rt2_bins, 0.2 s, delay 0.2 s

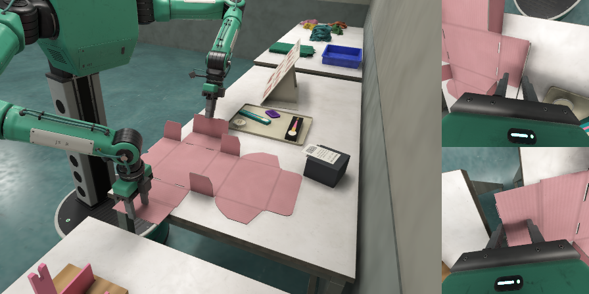R 601 -304 819, 0 6 -100, -22 97 6, 51. L 492 176 898, 7 -30 -95, -22 92 -31, 30. Base. Camera 1131 -714 1422, -46 72 -52, 82 57 5

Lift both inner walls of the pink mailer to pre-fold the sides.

0 129 128 127 128 128 128 139 126 140 131 120 127 128 185 128 128 128
